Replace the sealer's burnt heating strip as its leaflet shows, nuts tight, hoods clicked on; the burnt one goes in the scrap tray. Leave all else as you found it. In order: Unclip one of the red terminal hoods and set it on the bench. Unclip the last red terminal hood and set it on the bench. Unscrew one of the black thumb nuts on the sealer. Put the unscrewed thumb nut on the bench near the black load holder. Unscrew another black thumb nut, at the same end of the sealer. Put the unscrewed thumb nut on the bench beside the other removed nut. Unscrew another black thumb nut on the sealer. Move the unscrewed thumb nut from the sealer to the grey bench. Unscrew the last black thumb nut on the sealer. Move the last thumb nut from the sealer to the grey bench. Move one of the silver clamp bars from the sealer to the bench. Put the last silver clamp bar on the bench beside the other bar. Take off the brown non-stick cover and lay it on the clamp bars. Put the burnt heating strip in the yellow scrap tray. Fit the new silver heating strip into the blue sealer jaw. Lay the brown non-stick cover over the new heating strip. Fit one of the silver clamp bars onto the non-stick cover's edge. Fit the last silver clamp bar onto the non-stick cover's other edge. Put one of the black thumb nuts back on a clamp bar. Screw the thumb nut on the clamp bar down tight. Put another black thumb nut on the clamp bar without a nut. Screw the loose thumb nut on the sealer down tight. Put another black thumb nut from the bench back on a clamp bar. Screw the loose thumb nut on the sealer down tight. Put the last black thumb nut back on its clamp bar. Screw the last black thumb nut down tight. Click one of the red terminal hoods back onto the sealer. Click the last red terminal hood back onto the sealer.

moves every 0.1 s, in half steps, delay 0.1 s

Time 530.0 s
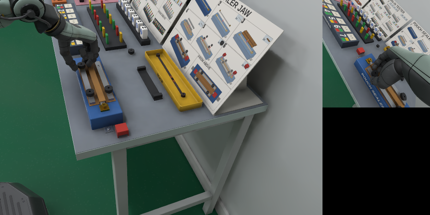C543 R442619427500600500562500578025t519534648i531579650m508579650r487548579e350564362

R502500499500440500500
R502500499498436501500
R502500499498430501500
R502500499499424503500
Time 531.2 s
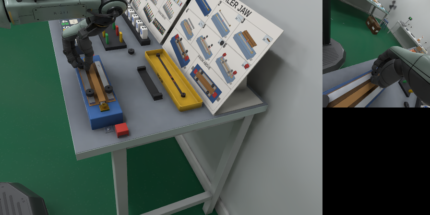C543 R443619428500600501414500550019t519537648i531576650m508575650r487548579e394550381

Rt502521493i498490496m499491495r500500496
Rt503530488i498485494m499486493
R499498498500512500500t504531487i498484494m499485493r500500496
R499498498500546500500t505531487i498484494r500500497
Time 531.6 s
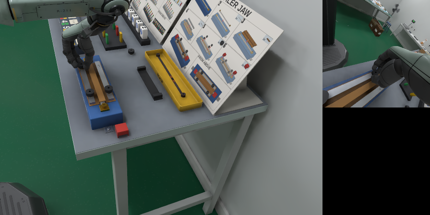C543 R444619428500600500413500549015t519541647i530575649m508574649r487548576e396549382

R498498497500576500500t505531487i498482494m499484493r500500497
R496496498502586499500r500501497
R496498498502588499500t504529489i497483495m500486494r500501497
R497498499500588500500t504527490i497485495m501488495r500501497
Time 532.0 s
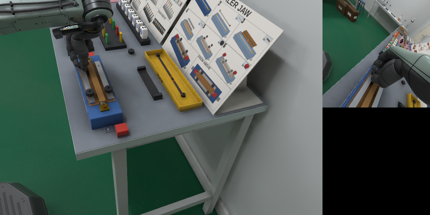C543 R443619427500600500453500588014t519541647i531574649m507573649r487549572e384556374

R497498499500586500500t504523492i497487496m501489496r500501497
R497498499501582497500t504519493i498489496m500491496r500501497
R496498501501578497500t503516495i498491497m499493497r500501498
R496498501501572497500t502513496i499492497m499494497r500502499
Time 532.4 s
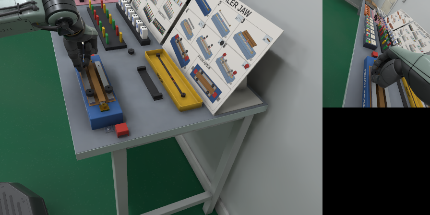C543 R443619427499600499515501599015t519540648i531575650m508573649r487550568e366562367

R498498501502568499500t502513496
R498498501502562499500
R498498501499556498500t503518494i498490497m500492497
R499498503499554498500t503522492i498488496m500490496
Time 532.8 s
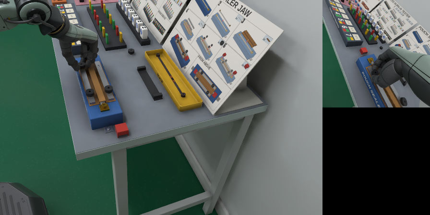C543 R443619427499600500561500579015t519540648i531575649m508574649r487552568e352564363

R499498503501552497500t504524492i498487496m500489496
R499498503501550497500t504525491m500489495
R499496503499548498500t504524492i498487496
R499498503499550498500t503522492m499490496
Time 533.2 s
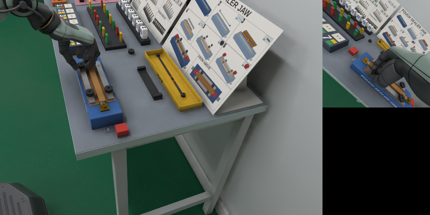C543 R442619427500600500587500549014t519540648i531575650m508573649r487552568e347564360

R501498504500552500500t503520493i498488496
R501498504500552500500t503519494i498489497m499492497
R501498504499556498500t503518494i498490497
R501498504499560498500t503517495m500493497
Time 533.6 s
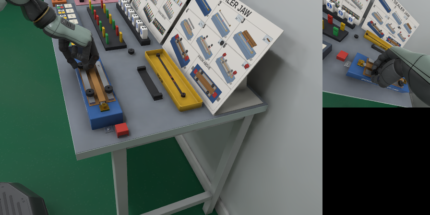C543 R442619427499600500599501512015t519540648i531574650m507573649r487552568e348564362

R502498503500564500500t503515495i498491497
R502498503500570500500m500494497
R502498503498576501500t503514496m500494498
R502498503498580501500t503515496
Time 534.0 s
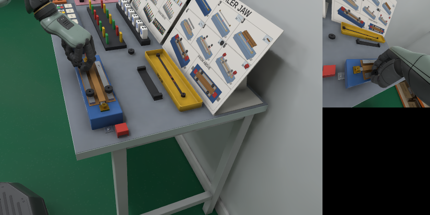C543 R442619428500600501592500461015t519539648i530574650m508573649r487552568e355563369

R503498505497582499500t503518494i499490497m500493497
R504498502498580501500
R504498502498570501500t502512497i499494498m500495498
R504496502498542501500t501503500i499499500m500499500
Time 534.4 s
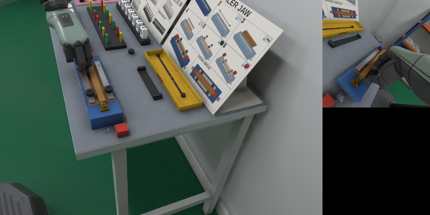C543 R442619428500600501553501415015t519539648i531574650m508573649r487552568e366559384

R504496502498516501500t500499500i500501500m500501500
R503498501500506500500i500501500
Rt501499500i500501500m500501500
Ri500502500m500501500
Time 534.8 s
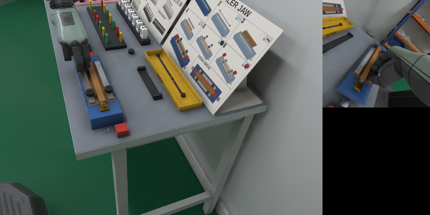C543 R443619428500600500541500409019t518537648i530575650m508575650r487552568e371557389

Rt501498500i500503500m500502500
Ri500502500m500502500
R500500500500488500500
R497500499500456500500m500502500r500499503
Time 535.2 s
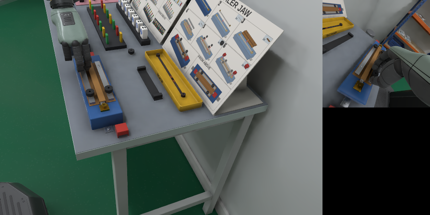C543 R443619428500600500542500409023t519535649i530578650m508577650r487552568e371557389

R496500498500428500500r500497507
R496500498500418500500t500499500i500501500r500497508
R497500499502416499500r500498507
R499500498502420499500r500499505
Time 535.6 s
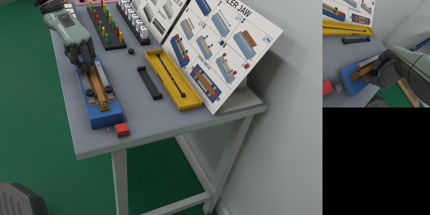C543 R442619428499600500583501444025t519534648i530578650m508578650r487549575e362561378

R499500498501424497500
R499500498501430497500r500500502
R499500498502436499500
R499500498502440499500
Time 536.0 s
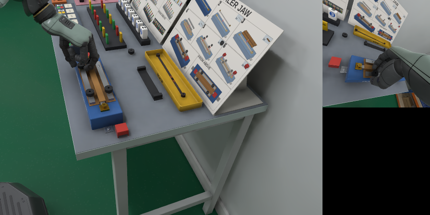C543 R442619428499600499600500497025t519534648i530579650m508578650r487548579e352564365

R501500497502444499500
R502500499502448499500
R502500499502450499500
R502498499503450501500
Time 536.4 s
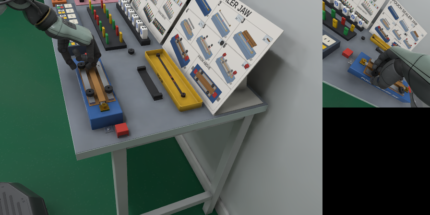C543 R442619428500600499592500539026t519534648i530579650m508578650r487548579e348564361

R499500498501450502500
R500500500500452500500
R502500499502450499500
R502500499500446500500
